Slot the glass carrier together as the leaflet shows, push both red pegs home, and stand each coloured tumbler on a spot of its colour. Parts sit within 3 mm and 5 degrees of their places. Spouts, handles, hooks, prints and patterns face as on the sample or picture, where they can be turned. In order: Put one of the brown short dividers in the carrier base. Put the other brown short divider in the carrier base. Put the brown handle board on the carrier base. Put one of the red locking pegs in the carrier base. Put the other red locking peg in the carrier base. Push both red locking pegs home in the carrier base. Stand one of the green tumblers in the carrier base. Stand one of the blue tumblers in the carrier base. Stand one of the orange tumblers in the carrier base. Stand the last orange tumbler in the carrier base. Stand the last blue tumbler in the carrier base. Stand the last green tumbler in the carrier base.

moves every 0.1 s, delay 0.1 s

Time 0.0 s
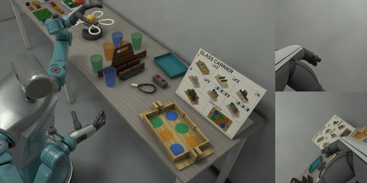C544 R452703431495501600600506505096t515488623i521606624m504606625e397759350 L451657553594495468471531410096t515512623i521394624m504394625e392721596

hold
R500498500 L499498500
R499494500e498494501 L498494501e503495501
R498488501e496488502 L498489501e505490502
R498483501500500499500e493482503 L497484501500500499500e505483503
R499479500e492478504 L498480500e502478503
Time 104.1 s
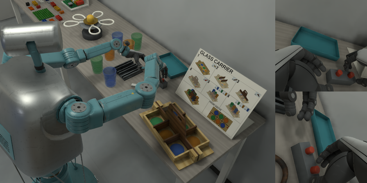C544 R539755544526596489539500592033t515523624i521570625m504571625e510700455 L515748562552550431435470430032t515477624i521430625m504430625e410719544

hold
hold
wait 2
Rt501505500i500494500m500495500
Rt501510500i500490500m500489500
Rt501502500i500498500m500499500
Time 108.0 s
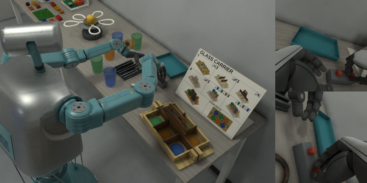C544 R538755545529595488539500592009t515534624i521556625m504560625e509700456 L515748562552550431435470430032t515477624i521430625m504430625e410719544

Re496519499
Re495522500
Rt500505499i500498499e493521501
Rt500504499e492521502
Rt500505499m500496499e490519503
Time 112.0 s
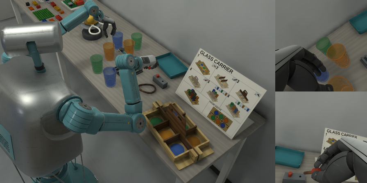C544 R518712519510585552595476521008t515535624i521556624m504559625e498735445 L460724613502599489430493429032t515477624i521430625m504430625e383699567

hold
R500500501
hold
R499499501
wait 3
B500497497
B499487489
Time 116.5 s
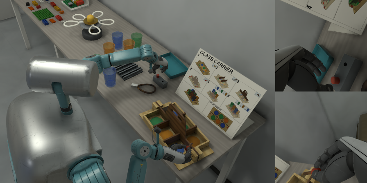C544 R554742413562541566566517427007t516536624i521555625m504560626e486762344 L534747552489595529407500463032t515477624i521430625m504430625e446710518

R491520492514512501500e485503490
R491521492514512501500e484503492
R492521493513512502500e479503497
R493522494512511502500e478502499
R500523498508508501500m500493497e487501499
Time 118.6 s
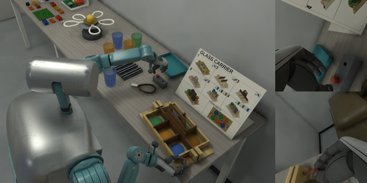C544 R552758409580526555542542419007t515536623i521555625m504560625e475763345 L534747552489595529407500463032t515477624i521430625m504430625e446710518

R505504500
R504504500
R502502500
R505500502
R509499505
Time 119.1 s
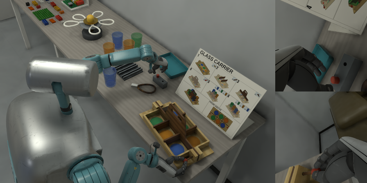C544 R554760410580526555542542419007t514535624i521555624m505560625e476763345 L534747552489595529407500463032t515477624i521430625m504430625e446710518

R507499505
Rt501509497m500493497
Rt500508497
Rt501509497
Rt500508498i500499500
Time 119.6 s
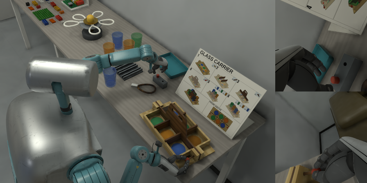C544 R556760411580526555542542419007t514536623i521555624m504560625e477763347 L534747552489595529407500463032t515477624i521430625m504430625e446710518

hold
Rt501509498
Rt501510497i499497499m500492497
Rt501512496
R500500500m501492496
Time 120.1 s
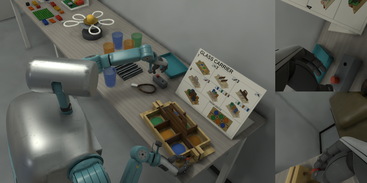C544 R556759411580526555542542419006t515536624i521555625m504560625e477763347 L534747552489595529407500463032t515477624i521430625m504430625e446710518

R499500499i500496499m501491496
R501500500t501510497i500497499
R505500503
R507500504
hold
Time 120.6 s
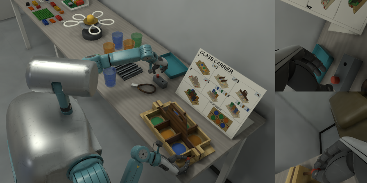C544 R558759412580526555542542419006t515536624i521554625m504560625e478763348 L534747552489595529407500463032t515477624i521430625m504430625e446710518

hold
Rt500512496
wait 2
R498500499e502500499
R497500498e501500497
hold
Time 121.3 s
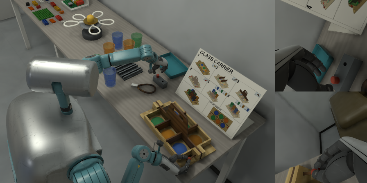C544 R557759411580526555541542419000t516541622i521553624m504558625e478763347 L534748552489595528407500463032t515477624i521430625m504430625e446710518

R499500500t500505499i500496499m500496499
R499501500
Ri500497499
hold
hold
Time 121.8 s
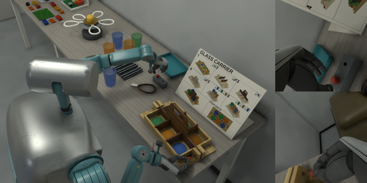C544 R557760411580526555542542419000t516541623i521552624m504558625e478763347 L534747552489595529407500463032t515477624i521430625m504430625e446710518

Rt500503498i500499499m500498498
Rt500496500i500506501m500503500
Rt499488501i500513501m500508500
Rt499486502i500514502m500510501
Ri500510501
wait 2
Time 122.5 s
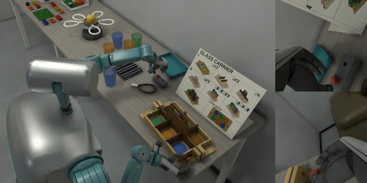C544 R557760411580526555542542419026t515527624i521567626m504568625e478763347 L534747552489595529407500463032t515477624i521430625m504430625e446710518

hold
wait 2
L501509501
L501517501
L500521501
L500517501
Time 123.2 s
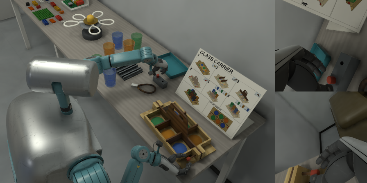C544 R557760411580526555542542419026t515526624i521567626m504568626e478763347 L534753552489595528407500463032t515477624i521430625m504430625e446712517

L500511500
hold
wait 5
L499500501
hold
hold
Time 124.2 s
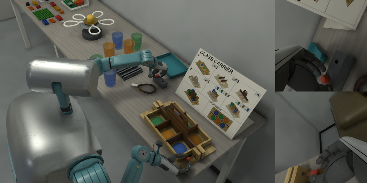C544 R557760411580526555542542419026t515526624i521567626m504568626e478763347 L534756552489595529407500463032t515477624i521430625m504430625e446713517

hold
hold
L501501501
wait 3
Lt500496500i500505500m500505500
hold
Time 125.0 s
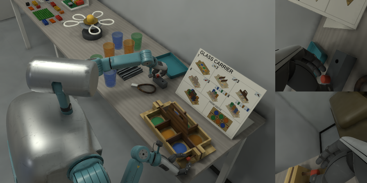C544 R557760411580526555542542419026t515526624i521567626m504568626e478763347 L534756553489595528407500463032t515477624i521430625m504430625e446713517

Lt500496500i500506500m500505500
Lt500496500i500506500m500506500
Li500506500m500505500
Lt500496500i500501499m500506499
Lt500496500i500500499m500506500
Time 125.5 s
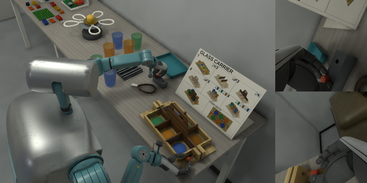C544 R557760411580526555542542419026t515526624i521567626m504568626e478763347 L534756553489595529407500463018t515471624i521436626m504439626e446713517

Lt500496500m500505500
Lt500501500m500505500
Lt500499500i500502500m500501500
Lt500495499i500505499m500501499
Lt500490497i499507498m500501498
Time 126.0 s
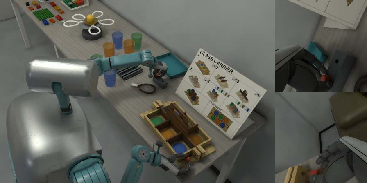C544 R557760411580526555542542419026t515526624i521567626m504568626e478763347 L534756553489595529407500463015t515469625i521435626m504444626e446713517

Lm500503498
Lt500491498i500508498m500504499
Li500508498
hold
hold
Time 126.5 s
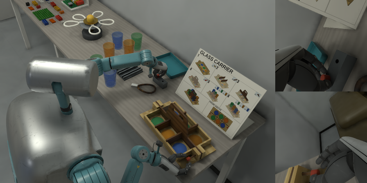C544 R557760411580526555542542419026t515526624i521567626m504568626e478763347 L534756553489595529407500463012t515466624i521435626m504444626e446713517

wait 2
L500498500
L500497500
L500497500
hold
Lt500492498m501505498
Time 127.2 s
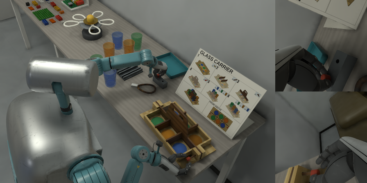C544 R557760411580526555542542419026t515526624i521567626m504568626e478763347 L534755552489595529407500463009t516466624i521440625m503444626e446713517

hold
hold
R493493495499499500500t500495500i500505500m500505500 L500485500
R487488491497496500500t500489500i500510500m500510500 L500471500500499500500
R491489493493491499500t500485500i500515500m500515500 L496463496498497497500
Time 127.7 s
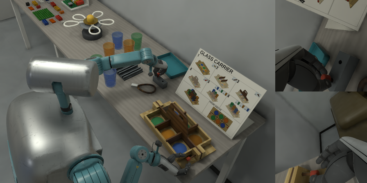C544 R554757409578527556543541420036t515522624i521572626m504572626e477763345 L534749553489595529407500462009t516466624i521440625m504444626e446710518

R500493499489487498500t500482500i500517500m500517500 L493468492496494494500e489490509
R506495502487486497500t500482500i500518500m500517500 L489481489495491491500
R507495503487485498500t500482500i500518500m500517500e522494482 L487495486494489489500
R507495503488485498500t501482498i500514499m501517499e523493482 L485502484493488488500
R507494502488485498500i500510498m501512499e522491482 L485502484492487488500
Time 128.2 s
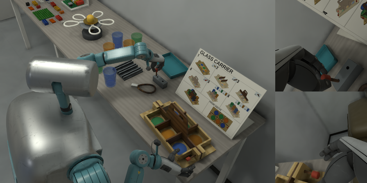C544 R555754410564538567564522427091t515494624i521600626m504599626e486761335 L529741546501598518416511447009t516466624i521440625m504444626e436711522

R506494502488485498500e521490483 L485502485492487488500
R506495503487485498500e522489484 L485503485492488488500
R507495503487485497500e522488485 L485504484493488488500
R507495503488485497500i500501500e522487486 L486503483493487488500
R506495503488486498500e523486487 L486503483492487488500
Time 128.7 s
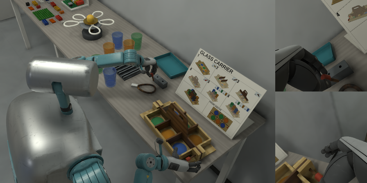C544 R558752412546552572583504444096t515488623i521606624m504606625e497755327 L522742537520598507434519428009t516466624i521440625m504444626e424717523

R506495503487485498500 L487503483492487488500t499491497
R506494503487485498500 L488504483493488488500
R507494503488485498500 L488504482493488488500
R507494504488485498500 L488504482492487488500
R507495504487486498500 L489505481492487488500
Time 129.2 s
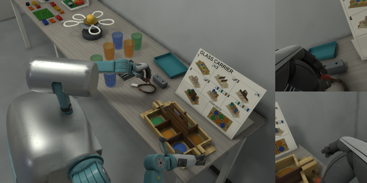C544 R561750414529567569595490469096t515488623i521606624m504606625e508746322 L516744528540591501457520412009t516466624i521440625m504444626e415723522

R506495504487486498500 L490505481493488488500
R506495504488485498500 L490505480493488488500
R506495504488485498500 L490505480493487488500
R506495504488485498500e519479497 L490506480493487488500
R506495504487485498500e519479498 L491505480493488488500
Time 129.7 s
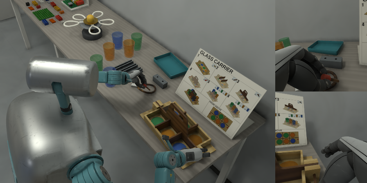C544 R563748416515580558598483498096t515488623i521606624m504606625e518737320 L511746518560580501482515403009t516466624i521440625m504444626e411731517

R506495504487485498500e517480501 L491505480492488488500e497516488
R506495504488485498500 L492505480492487488500m500506497e499518486
R506495505488485498500 L492506480493487488500e501520483
R505494505488485498500 L493506479493488488500
R505495505488485498500 L493506479493488488500
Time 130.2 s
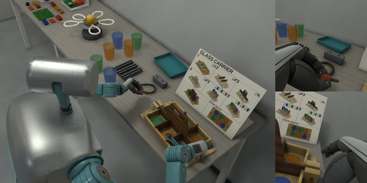C544 R566745417505591540594482529096t515488623i521606624m504606625e527728321 L507748507575566506506502400009t516466624i521440625m504444625e410741509

R505496505487485498500 L494506478493487488500
R505498505488486498500 L494506478493487488500
R503509503492491498500 L495506478493488488500
R502519501496495499500 L496506479493488488500
R500516500 L498506479493488488500e503523460
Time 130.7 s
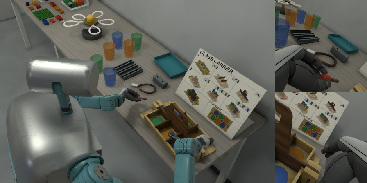C544 R568748419501597525586486550096t516488623i521606624m504606625e530724325 L504750497585549517528485405009t516466624i521440625m504444625e412753494

R500506500 L500507479493487487500t498492497e503524452
L503507479493487487500e504521450
R500500500 L506507481493487488500e507516451
L509508482493488488500e509512452
L511510483493489489500
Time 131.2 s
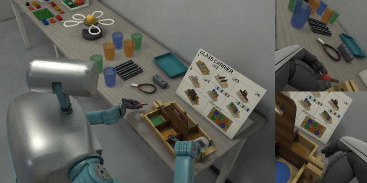C544 R568750419501597525585486550096t516488623i521606624m504606625e530725325 L506753487589533532543465417009t515466624i521440625m504444625e414763469

L513516491495492492500
L512520499498496496500
L507514503
hold
L500501500
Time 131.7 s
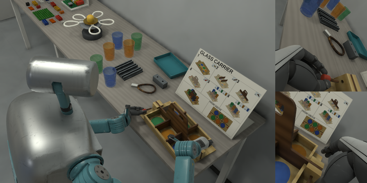C544 R568750419501597525585486550096t516488623i521606624m504606625e530725325 L510760485589528537546458422009t515466624i521440625m504444625e416763463

hold
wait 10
L504500500500497499500
L507499500501494498500
L509499500501493498500
L508499501501494498500
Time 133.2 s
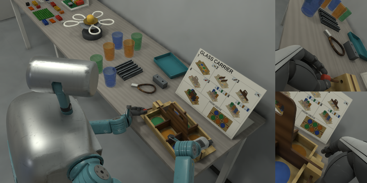C544 R568750419501597525585486550096t516488623i521606624m504606625e530725325 L512760485587526542550458424009t515466624i521440625m504444625e420763461

L505500501
hold
hold
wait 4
L501502502
L503504503
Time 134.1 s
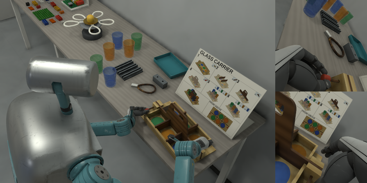C544 R568750419501597525585486550096t516488623i521606624m504606625e530725325 L514760486585525546552457426009t515466624i521440625m504444625e422763460

L502503503
L502501502
L506500504
L510500506
L508500505
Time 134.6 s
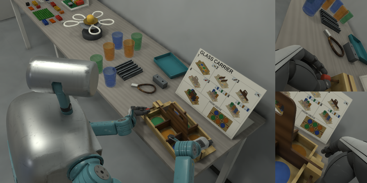C544 R568750419501597525585486550096t516488623i521606624m504606625e530725325 L516760487585525546552457426009t515466624i521440625m504444625e424763460

hold
hold
L501500500
Le502499503
hold
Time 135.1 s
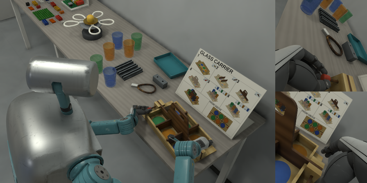C544 R568750419501597525585486550096t516488623i521606624m504606625e530725325 L517760488585525546552457426009t515466624i521440625m504444625e425763461

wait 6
L500500500
Lt500494499i500502500m501505498
Lt500498500i500501500m500502499
Lt500501500i500499500m500499500
hold
Lt500502500i500498500m500498500
Lt500502500i500497500m500497500
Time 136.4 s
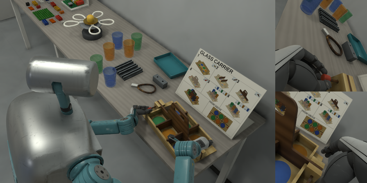C544 R568750419501597525585486550096t516488623i521606624m504606625e530725325 L517760488586525546552457426012t515468624i521438625m504443626e425763461

Lt500506500i500494500m500492500
Lt500507500m500490500
Li500497500m500493500
Lt499505500
hold
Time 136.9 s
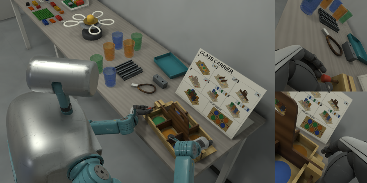C544 R568750419501597525585486550096t516488623i521606624m504606625e530725325 L517760488585525546552457426026t516474624i521433625m504433626e425763461

hold
Lt498504501
hold
Lt498504501
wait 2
L493494495501501501500t498505501i500498501m501498500
L486488492502504503500t498512500i500493501m501492500
L489488495505508506500t499515499i500488500m500487499
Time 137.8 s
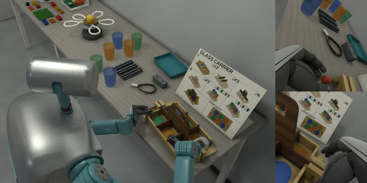C544 R568750419501597525585486550096t516488623i521606624m504606625e530725325 L515758487586526544551459424035t514480625i521430626m504430626e423763461

L498492501507512508500t501515500i500484500m500484500
L503495504507514509500t501514500i500482500m500483500
L504494504507514509500t501515500i500482500m500483500e494496524
L504494504508514510500t501516499i500486500m500482500e495495526
L504494505508514510500t500514498i500486498m500484499
